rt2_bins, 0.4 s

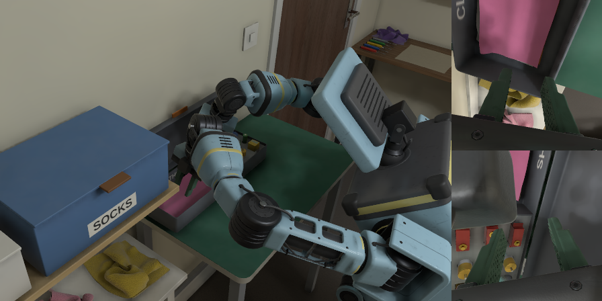R 687 -1 166, 38 -9 -92, 91 23 35, 47. L 671 177 116, 23 16 -96, -95 23 -19, 33. Base. Camera 201 1046 966, 30 -75 -59, -91 -41 6

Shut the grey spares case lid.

0 124 128 157 99 118 175 109 87 138 133 130 137 128 152 128 128 128
